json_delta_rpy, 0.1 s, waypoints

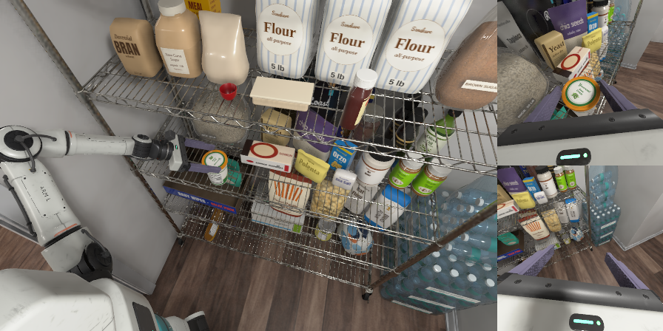R 438 -284 1048, 66 36 -66, 26 -93 -24, 128. L 461 507 1000, 80 -17 -58, -21 -98 0, 97. Camera 330 -94 1782, 24 53 -81, 88 -47 -5

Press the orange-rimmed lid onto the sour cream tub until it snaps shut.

{"right": {"position": {"x": -0.4, "y": -0.1, "z": 0.2}}, "left": {"position": {"x": 0.5, "y": -0.5, "z": -13.2}, "rotation": {"roll": -0.2, "pitch": -0.2, "yaw": 0.2}, "grip": 0.72}}
